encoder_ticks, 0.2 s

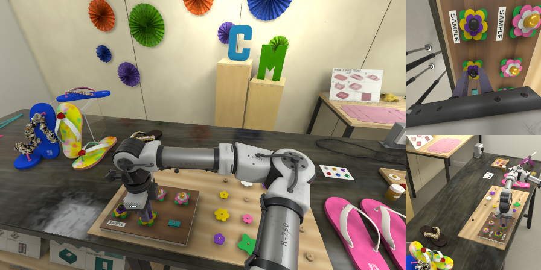R joints 13 97 -84 120 -81 92 -1, 520 306 63, 0 0 -100, 95 32 0, 23. Torso joints 640. Base. Camera 254 30 554, 80 29 -53, 34 -94 0
2195,3153,1095,3416,1129,3096,2035,23,640,0,0,2048

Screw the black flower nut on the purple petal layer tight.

2191,3135,1105,3412,1121,3115,1690,23,640,0,0,2048
